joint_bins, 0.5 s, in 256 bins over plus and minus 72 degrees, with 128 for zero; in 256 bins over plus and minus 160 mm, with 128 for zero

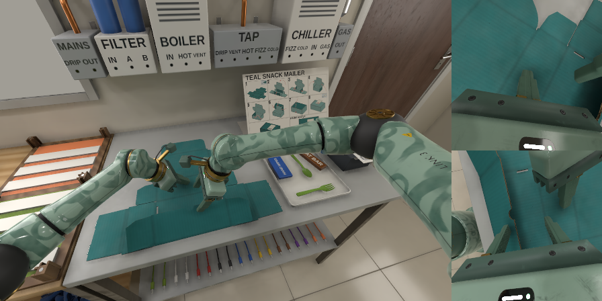R joints 93 28 -103 99 97 -57 -4, 499 -17 841, 11 42 -90, 99 0 12, 71. L joints 64 20 -64 71 -125 66 -50, 603 23 798, 21 -57 -80, -94 -34 -1, 0. Torso joints 272. Base. Head -14 42. Camera 172 -20 1314, 72 -18 -67, -24 -97 0

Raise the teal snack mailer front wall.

127 127 125 126 127 132 126 163 128 128 128 128 128 128 128 3 128 128 128 128 128 128
